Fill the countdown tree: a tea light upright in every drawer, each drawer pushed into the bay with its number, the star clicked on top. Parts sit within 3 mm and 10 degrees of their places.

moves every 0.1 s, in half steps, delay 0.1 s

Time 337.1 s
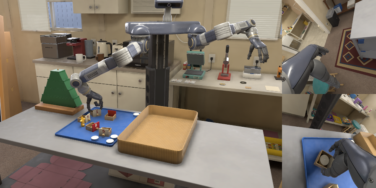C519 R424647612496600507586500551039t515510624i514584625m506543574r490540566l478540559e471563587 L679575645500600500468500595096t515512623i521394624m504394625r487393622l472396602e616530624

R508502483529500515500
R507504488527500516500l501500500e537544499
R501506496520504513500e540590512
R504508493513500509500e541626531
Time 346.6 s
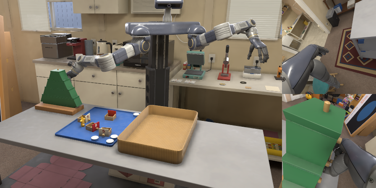C519 R364629653487594468407500537031t515515625i515578625m506545563r490543556l478541551e445573604 L679575645500600500468500595096t515512623i521394624m504394625r487393622l472396602e616531624

Rt500499500i500501500
Rt499498500i500502500
Rt500497500i500503500
Rt500496500i500503500
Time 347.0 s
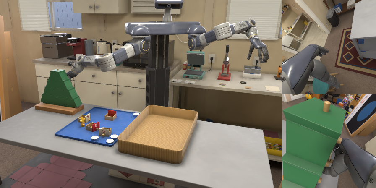C519 R364629653487594468407500537035t515512625i515581626m506545563r490543556l478541551e445573604 L679575645500600500468500595096t515512623i521394624m504394625r487393622l472396602e616531624

R502498501i500503500m500499505r500498504l500500503
R510492516498498501500t500499500i500501500m500500506r500499503l500499503
R521486532494496502500t500501500i500499500m500501507r500498507l501498506
R529490524485490504500t500502500m500500506r500500504l500499503
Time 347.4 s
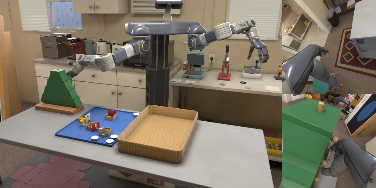C519 R366627657487593466407501536038t515510625i515583626m506544569r490541560l478540554e443572606 L679575645500600500468500595096t515512623i521394624m504394625r487393622l472396602e616531624

R531496507477484506500m500499505r500500504
R531500498475484508500r500500502l500500502
R528500495475484508500m500500502r500500502e471496532
R518502491481488507500
